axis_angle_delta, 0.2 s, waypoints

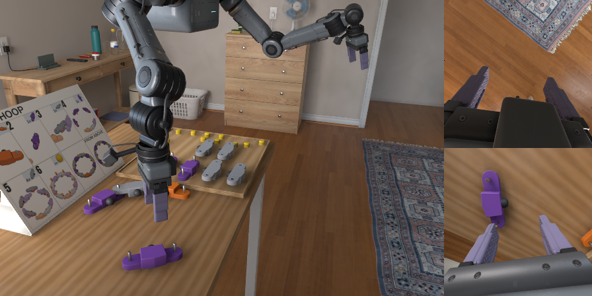R 342 -752 105, -1 0 -100, -76 64 0, 68. L 639 354 279, 21 28 -94, 57 -81 -11, 94. Base. Camera 762 -1337 561, -37 84 -40, 91 41 2

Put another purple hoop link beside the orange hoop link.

right position: -3.1 9.7 -1.0; rotation: 0.03 -0.03 1.00 13.2
left position: 0.0 0.1 0.1; rotation: -0.46 0.44 -0.77 0.7
base: 0.0 0.0 0.0
